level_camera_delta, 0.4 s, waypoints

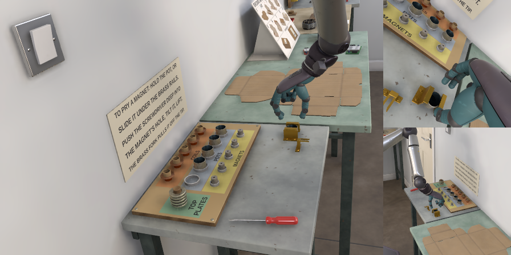R 216 497 1000, 1 100 0, -93 1 36, 44, tips 15 17 125, 24 76 125, 6 77 125, -10 40 66, -21 39 60. Base. Camera 554, -7 44 89, 99 15 0

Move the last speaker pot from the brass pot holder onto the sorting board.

R499541499500500500499t500500500m500500500r500501499l500500500 B500500500
